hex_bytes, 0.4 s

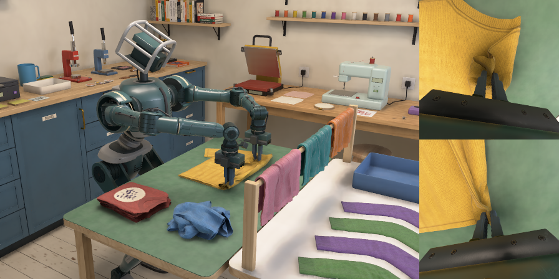R 80 723 1556, 0 100 0, 84 0 -54, 9. L 218 726 1822, 1 100 -1, 85 -1 -53, 12. Base. Camera 1534, 0 33 94, 100 0 0

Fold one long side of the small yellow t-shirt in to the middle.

8047FB7F47EC800800FE97FF7FF7E67E280A7F3FCD800800800
